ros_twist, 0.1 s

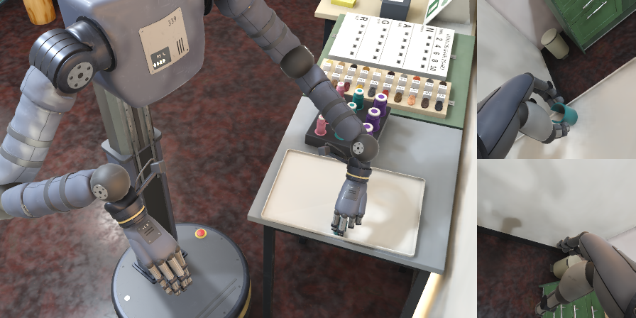R 405 -304 283, 0 0 -100, 100 0 0, 96, tips 15 -12 123, 21 106 124, 4 106 125, -13 107 122, -28 104 102. L 531 185 48, 1 0 -100, -35 94 0, 32, tips 15 -21 125, 24 -68 126, 6 -68 125, -10 -40 66, -21 -39 60. Base. Camera 946 -647 1234, -48 50 -72, 74 67 -3

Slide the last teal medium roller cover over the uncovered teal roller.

right_twist: {linear: {x: 0.000, y: 0.000, z: 0.000}, angular: {x: 0.00, y: 0.00, z: 0.00}}
right_gripper: {position: 0.096}
right_thumb: {thumb_x: 0.000, thumb_y: 0.000, thumb_z: 0.000}
right_index: {index_x: 0.000, index_y: 0.000, index_z: 0.000}
right_middle: {middle_x: 0.000, middle_y: 0.000, middle_z: 0.000}
right_ring: {ring_x: 0.000, ring_y: 0.000, ring_z: 0.000}
right_little: {little_x: 0.000, little_y: 0.000, little_z: 0.000}
left_twist: {linear: {x: 0.001, y: -0.001, z: 0.046}, angular: {x: 0.00, y: 0.00, z: 0.00}}
left_gripper: {position: 0.031}
left_thumb: {thumb_x: 0.000, thumb_y: 0.000, thumb_z: 0.000}
left_index: {index_x: 0.000, index_y: 0.000, index_z: 0.000}
left_middle: {middle_x: 0.000, middle_y: 0.000, middle_z: 0.000}
left_ring: {ring_x: 0.000, ring_y: 0.000, ring_z: 0.000}
left_little: {little_x: 0.000, little_y: 0.000, little_z: 0.000}
cmd_vel: {linear: {x: 0.000, y: 0.000}, angular: {z: 0.00}}
